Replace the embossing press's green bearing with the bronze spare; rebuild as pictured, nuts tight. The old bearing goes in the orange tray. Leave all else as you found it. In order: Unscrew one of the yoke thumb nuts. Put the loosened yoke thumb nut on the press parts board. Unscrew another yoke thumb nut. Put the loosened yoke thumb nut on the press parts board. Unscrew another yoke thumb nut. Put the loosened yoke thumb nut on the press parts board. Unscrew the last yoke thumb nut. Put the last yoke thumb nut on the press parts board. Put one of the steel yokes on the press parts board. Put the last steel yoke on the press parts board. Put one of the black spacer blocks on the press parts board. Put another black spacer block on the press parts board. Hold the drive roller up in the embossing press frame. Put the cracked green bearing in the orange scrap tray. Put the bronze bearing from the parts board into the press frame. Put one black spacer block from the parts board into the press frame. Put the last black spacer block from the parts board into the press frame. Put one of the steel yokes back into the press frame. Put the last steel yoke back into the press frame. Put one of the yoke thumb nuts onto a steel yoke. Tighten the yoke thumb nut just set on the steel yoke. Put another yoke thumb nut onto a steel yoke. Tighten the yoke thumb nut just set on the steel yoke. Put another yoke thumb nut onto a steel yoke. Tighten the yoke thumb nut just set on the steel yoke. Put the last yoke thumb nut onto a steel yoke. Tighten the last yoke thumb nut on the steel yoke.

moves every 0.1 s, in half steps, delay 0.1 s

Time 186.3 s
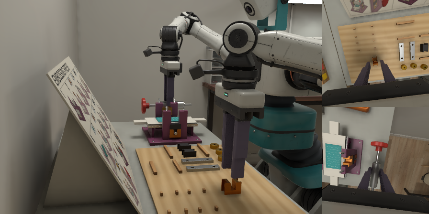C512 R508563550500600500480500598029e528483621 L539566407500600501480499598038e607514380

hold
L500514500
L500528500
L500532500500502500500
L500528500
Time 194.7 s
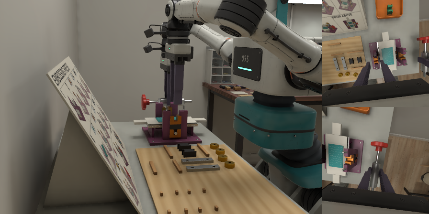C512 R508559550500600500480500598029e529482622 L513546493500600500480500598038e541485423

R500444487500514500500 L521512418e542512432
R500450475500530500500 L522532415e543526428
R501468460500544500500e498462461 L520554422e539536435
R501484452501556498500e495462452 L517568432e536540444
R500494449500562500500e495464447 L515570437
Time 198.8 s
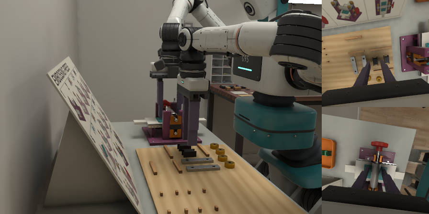C512 R508562512500600500598500520050e526462577 L521567459500600500480500598038e561499395

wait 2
L500518500
L500536500
L500538500
L500530500
L500516500
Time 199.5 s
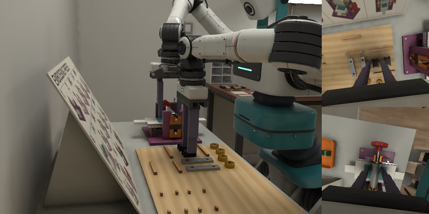C512 R508563512500600500598500520050e526462577 L521573459500600500480500598038e560502394

hold
hold
L500500500500500500462
hold
hold
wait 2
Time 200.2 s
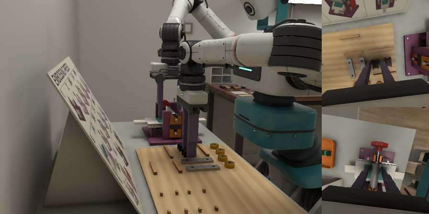C512 R509563512500600500598500520050e526462577 L521575459500600500480500598023e560503394

hold
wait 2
R500478500
R500456500
R500446500e520482511
R502444501
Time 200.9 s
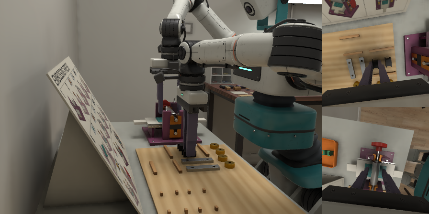C512 R508558512500600500598500520050e528461578 L521575459500600500480500598019e560503394

R501442503500498500500
R500446513500492500510 L500496500
R500466538500476500500 L500478500
R503486566501458498500 L499458502
R503498583501450498500e505518584 L497448508
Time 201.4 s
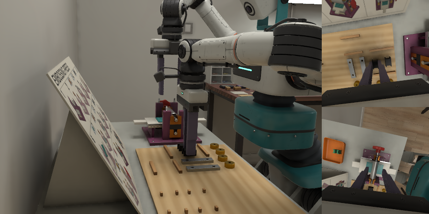C512 R509544516500600500596501529060e532458586 L521573459500600500480500598019e560502394

R502502587500448500500e510522588 L496442518
R502500587502446501500e510530588 L492436537
R503496590502446501500e513536587 L485430556
R502492587502446501500e521538583 L481428568
R502486587502446501500e524540578 L481430574
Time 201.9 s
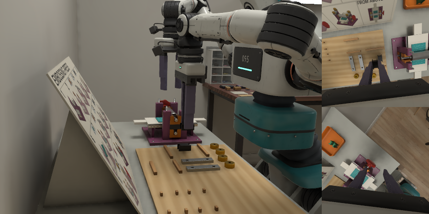C512 R510543540500600499570501572060e535466611 L519556467500600500480500598019e555493401

R503482585503446499500e528544575 L480450584
R503478585503446499500e529546569 L478472592
R503478585503446499500e531548563 L478494583
R503478585502446501500e533550558 L483510564
R503478585502446501500e533552551 L490526535
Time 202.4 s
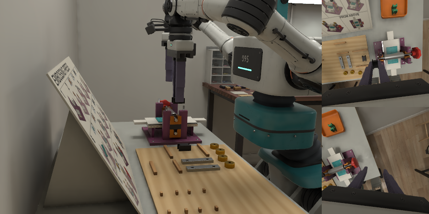C512 R511538564500600499524501597060e543479631 L513545489501600499480501598019e543484421

R504480582503448499500e530548542 L496532511
R501484566503458499500e524536529 L499520502
R501486547503472499500
R501492523502486501500
R500498506502496501500
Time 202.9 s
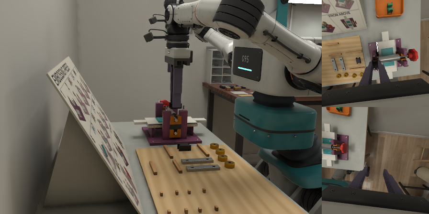C512 R512534583500600499482501598060e551491642 L512550494500600500480500598019e540486424

hold
hold
L500504500
L500508500
L498510499
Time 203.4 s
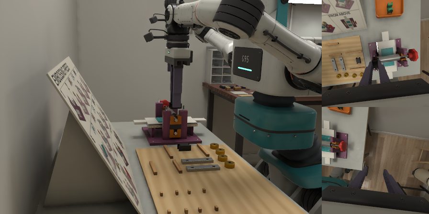C512 R512533584500600500480500598060e551492642 L512550494500600500480500598019e540486424

L498510499
L500510500
L500510500
L500510500
L500510500
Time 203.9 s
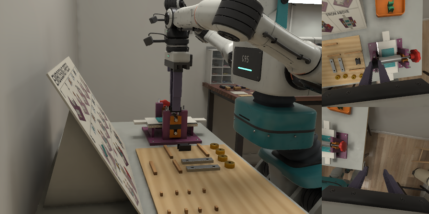C512 R512533584500600500480500598060e551491642 L512553494500600500480500598019e540487424

L500510500
L500510500
L500508500
L500504500
hold
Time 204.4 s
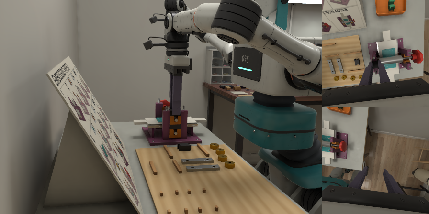C512 R512533584500600500480500598060e551491642 L512555494500600500480500598019e539489424

hold
L500502500500500500518
hold
hold
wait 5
L500478500
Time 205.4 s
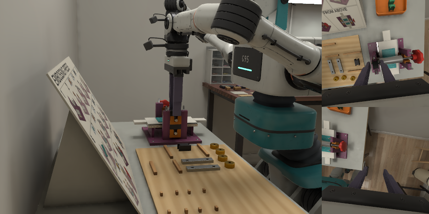C512 R512533584500600500480500598060e551491642 L512556494500600500480500598037e539489424

L500456500e509474503
L502446494
L505450485
R500500500 L513470456
L518494428
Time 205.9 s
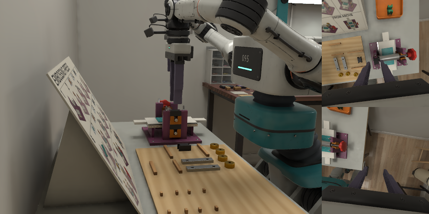C512 R512533584500600500480500598060e551491642 L513545492500600500480500598037e542484423

L521530420
L519562431
L515582450e524536453
L510586465
L506568477
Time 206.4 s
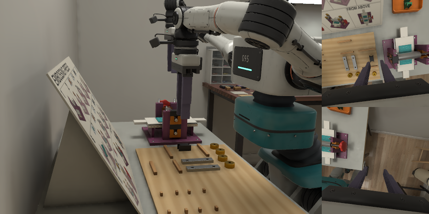C512 R512533584500600500480500598060e551492642 L517556474500600501480499598037e550491406

L503546484
L503522492
hold
L500500500
hold
L500504500
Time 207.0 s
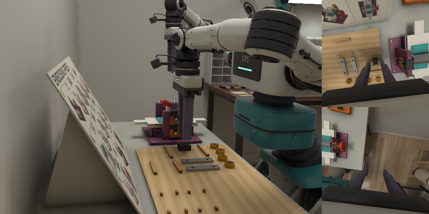C512 R512533584500600500480500598060e551491642 L518567470500600500480500598037e551497403

L500520500
L500534500
L500536500
L499530502500502500500
L500516500
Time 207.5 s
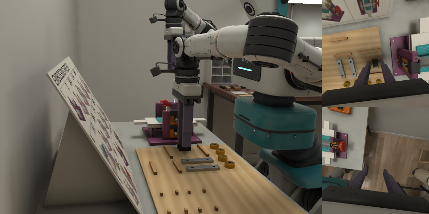C512 R512533584500600500480500598060e551491642 L518573470500600500480500598037e550500403

L500504500
hold
L500500500500500500462
hold
hold
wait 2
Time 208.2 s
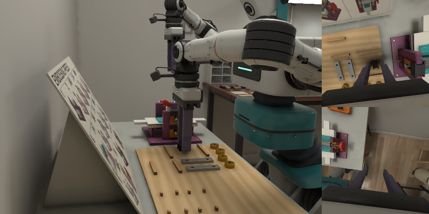C512 R512533584500600500480500598060e551491642 L518575470500600500481500598037e550501403

hold
hold
hold
L500478500
L500456500
L499444504
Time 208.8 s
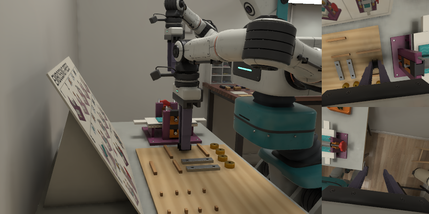C512 R512533584500600500480500598060e551491642 L518573471500600500481500598019e550500403

L497438509e502464511
L495426520
L494414530
L490418547500498500500
L485430564
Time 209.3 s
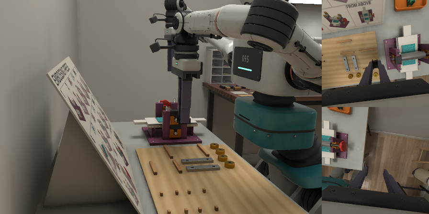C512 R512533584500600500480500598060e551491642 L517554475500600500481500598019e550490407

L480460584e462466576
L475488599e456476586
L474500603e456486593
L476502604
L476504604
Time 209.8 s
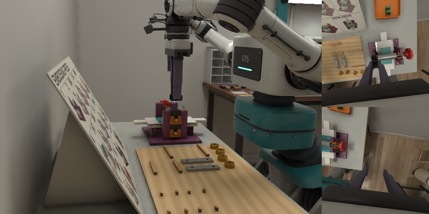C512 R512533584500600500480500598060e551491642 L512544498501600499480501598019e540482429

L474504601
L479508586
L485514564
L488524534
L494532511
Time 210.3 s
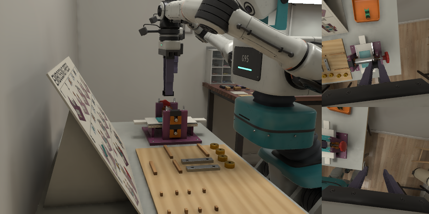C512 R512533584500600500480500598060e551491642 L507546523501600499480501598019e533484453

L499522502
hold
hold
hold
L498506499
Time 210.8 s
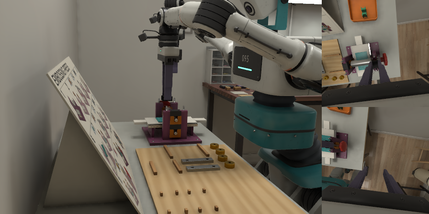C512 R512533584500600500480500598060e551491642 L506550524500600500480500598019e532486454

L498510499
L500512500
L500510500
L500510500
L500510500e502496501
